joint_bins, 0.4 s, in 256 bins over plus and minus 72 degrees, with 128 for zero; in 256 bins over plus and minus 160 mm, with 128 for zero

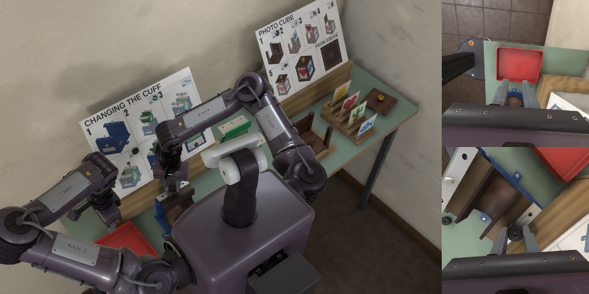R joints 103 16 -126 91 -57 11 26, 488 -77 143, 0 0 -100, 66 75 0, 28. L joints 133 44 -130 125 -67 19 78, 398 192 285, 0 0 -100, 100 5 0, 26. Torso joints 822. Base. Camera -400 411 1572, 50 -39 -77, -59 -80 2

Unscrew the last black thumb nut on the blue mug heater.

129 127 127 128 129 129 50 46 128 128 128 128 128 128 128 60 129 128 128 128
